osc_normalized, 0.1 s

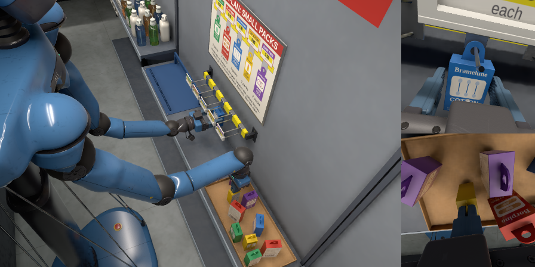R 598 -164 883, 0 0 -100, 10 -100 0, 2. L 665 189 950, 100 2 0, 2 -100 0, 67. Base. Camera 177 -697 1988, 28 59 -76, 93 -38 4

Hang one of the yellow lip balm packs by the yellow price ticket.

[-0.002, 0.000, 0.053, 0.000, 0.000, 0.014, 1.00, -0.100, -0.003, 0.001, 0.000, 0.000, 0.000, -0.44, 0.000, 0.000, 0.000]
